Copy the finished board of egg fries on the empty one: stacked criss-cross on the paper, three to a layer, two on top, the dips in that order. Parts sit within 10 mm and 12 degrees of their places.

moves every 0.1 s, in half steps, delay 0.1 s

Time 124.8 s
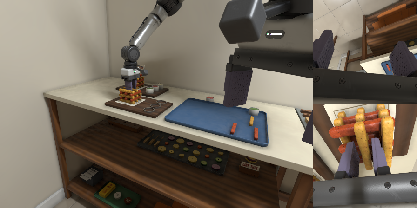C521 R470567480500600500452500412024e516459508 L538524302500600500456500590094e617485282

R575474472502526500500
R599492465500532500500
R605506465500534500500
R607514462498534498500
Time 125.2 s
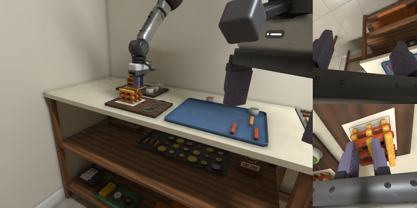C521 R484561475500600501439500421024e519452515 L538524302500600500456500590094e617486282

R606514460498532498500
R607514462500532500500
R607514462500534500500
R607514462500534500500
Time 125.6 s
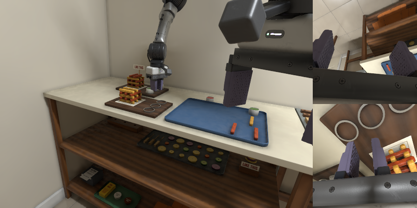C521 R506563467500600500422500438024e524455518 L538524302500600500456500590094e617486282

R605512463500534500500
R605512465500532498500
R607512462500532498500
R607514462500534500500
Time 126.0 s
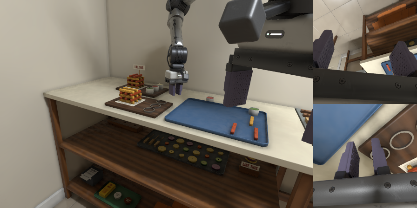C521 R529566459500600500409500459024e529463518 L538524302500600500456500590094e617486282

R607514462500534500500
R605514463500532500500
R605512463500532500500
R607512462500532500500
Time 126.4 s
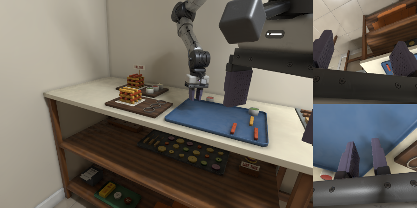C521 R552569451500600500402500482024e537474515 L538524302500600500456500590094e617486282

R607514464500534500500e556556476
R605514463500534500500
R605512463500532500500
R607512462500532500500
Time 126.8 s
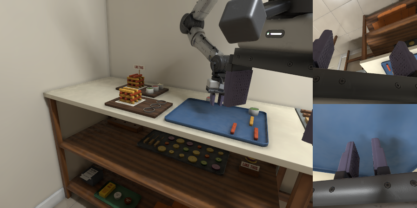C521 R574572443500600500400500506024e549486510 L538523302500600500456500590094e617485282

R607512464500532500500
R603512465500532500500
R597512465500532500500
R577510472500532500500
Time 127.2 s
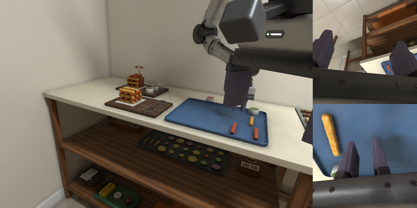C521 R597574436500600500405500530024e567496505 L538524302500600500456500590094e617486282

R554506480500530500500e551514484
R527502491500518500500
hold
hold
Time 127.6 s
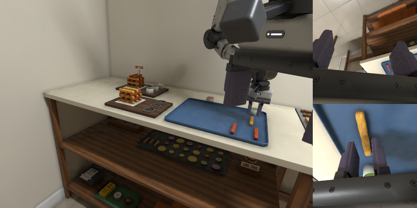C521 R610576431500600500412499548024e579500501 L538524302500600500456500590094e617486282

hold
R500532500
R498558500498500500497
R498550498
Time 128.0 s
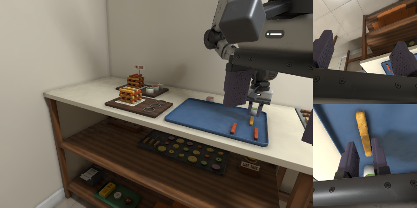C521 R610578431500600500412500548024e579501500 L538524302500600500456500590094e617485282

R498524500
R500510502
hold
hold
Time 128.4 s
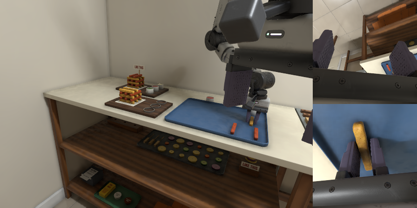C521 R609585431500600500413500548021e580502498 L538524302500600500456500590094e617486282

R500498500500500500497
hold
R500500500502500500497
hold
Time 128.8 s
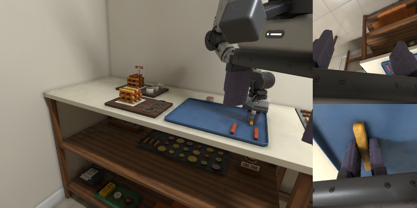C521 R609585431500600500413500548018e580502498 L538524302500600500456500590094e617486282

R500500498500500500497
hold
hold
hold
R498480500500500500497
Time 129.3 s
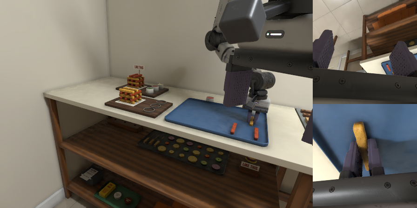C521 R609585431500600500413500548013e580502498 L538524302500600500456500590094e617486282

R492458505500496500500
R465448516500486500500e457482529
R433452529500474500500
R406466538500468500500
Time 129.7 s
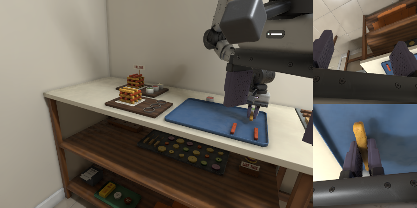C521 R607578432500600500410500544013e576500501 L539524302500600500456500590094e617486282

R400478543500466500500
R396486543500468500500
R394486542500468500500
R394486544500468500500
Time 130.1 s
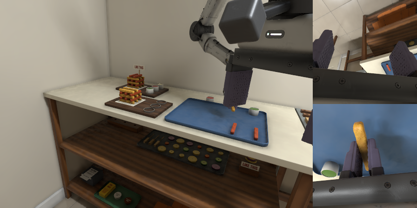C521 R586572441500600500402500522013e558491509 L538524302500600500456500590094e617486282

R398486543500468500500
R396486543500468500500
R396486543500468500500
R396486543500466500500e441436516
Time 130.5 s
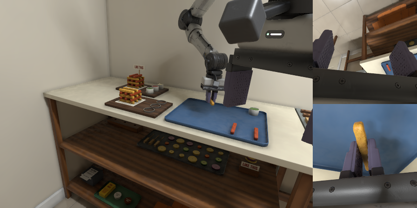C521 R564569450500600500400500498013e544478515 L538524302500600500456500590094e617486282

R398486543500466500500
R396486541500468500500
R396486543500468500500
R396486543500468500500
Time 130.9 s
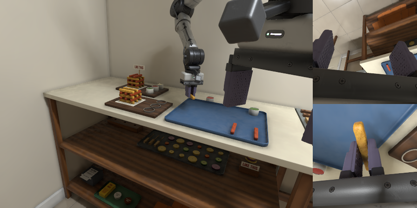C521 R541566459500600500403500474013e533465519 L538524302500600500456500590094e617486282

R396486543500468500500
R398486543500468500500
R398486543500466502500
R396486543500466502500
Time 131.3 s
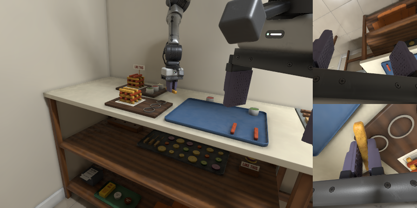C521 R519563468500600500412500452013e528455521 L538524302500600500456500590094e617486282

R396488543500468500500
R396490543500468500500
R396494543502466500500
R398500541502466500500
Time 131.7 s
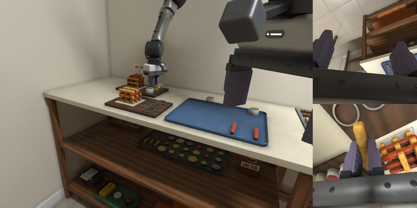C521 R497561478500600500426500433013e524450520 L538524302500600500456500590094e617486282

R404502539500466500500
R423502532500466500500
R446502524500468502500
R473502511500480502500
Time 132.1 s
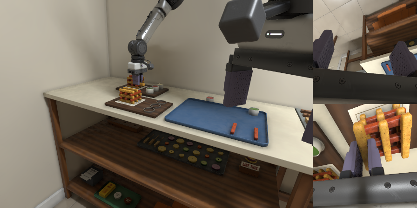C521 R477561486501600500445500417013e520452516 L538524302500600500456500590094e617486282

hold
hold
hold
R502522500
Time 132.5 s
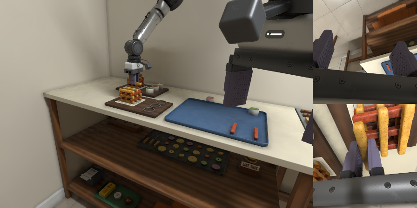C521 R474561487500600500452500412013e519452515 L538524302500600500456500590094e617486282

R502540500
R504538498
R500522500500500500511
hold
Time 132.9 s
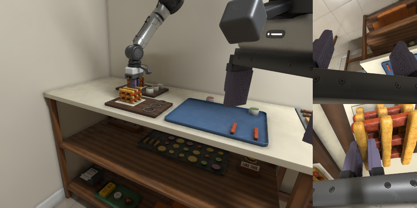C521 R474568487500600500452500412013e519457512 L538524302500600500456500590094e617486282

hold
hold
hold
hold
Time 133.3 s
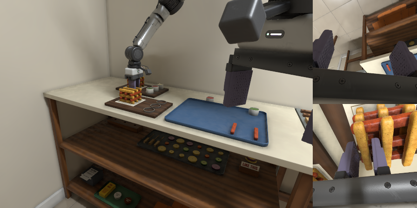C521 R474568487500600500452500412024e518458511 L538524302500600500456500590094e617486282

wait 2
R502480500
R508462495500504500500
R532460478500516500500e505462526
R562470455500528500500
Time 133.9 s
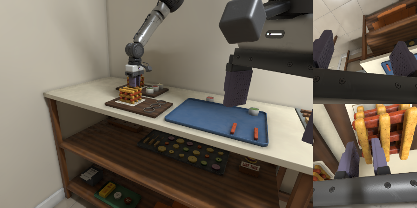C521 R475563487499600500450500413024e519455513 L538524302500600500456500590094e617486282

R582488441500534498500
R590504440500536498500
R592512438500536500500
R592514436500536500500
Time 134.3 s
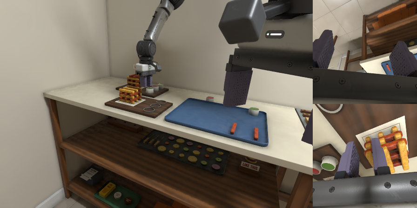C521 R492561475500600500430500428024e521451517 L538524302500600500456500590094e617486282

R590514436498536500500
R590514436498536500500
R590516438500536498500
R590516438500536498500
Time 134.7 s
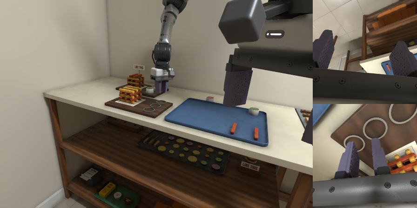C521 R512564461500600500414500449024e524457516 L538524302500600500456500590094e617486282

R590516438500536500500
R590514438500536500500
R590514438500536500500
R590516436500536500500e525560467
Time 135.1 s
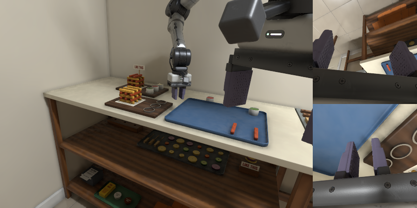C521 R531567448500600500404500473024e528468512 L538524302500600500456500590094e617486282

R590516436500534500500
R590514436500534500500
R590514438500536500500
R590516438500536500500
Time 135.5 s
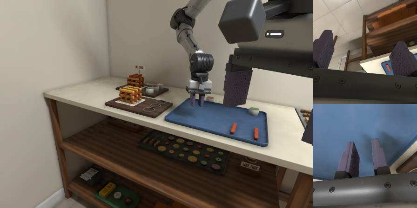C521 R550570434500600500400500498024e534482505 L538524302500600500456500590094e617485282

R588516438500534500500
R590514438500534500500
R588514440500534500500e561556451
R582514443500536500500
